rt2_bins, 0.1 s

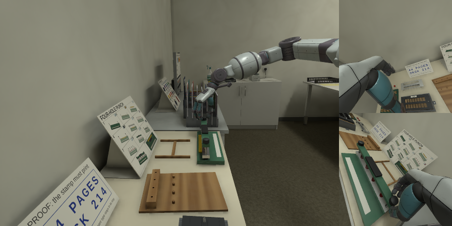R 584 -644 122, 1 -1 -100, 93 36 0, 37, tips 21 29 153, 34 86 154, 9 87 155. L 724 149 590, 0 0 -100, -99 -12 0, 119, tips 22 14 152, 30 -130 154, 6 -130 154. Camera 868 541 479, -7 -96 -26, -100 8 -4

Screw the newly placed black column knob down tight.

0 128 128 128 127 128 152 176 128 128 128 128 128 128 128 128 128 128 128 128 128 128 128 0 128 128 128 128 128 128 128 128 128
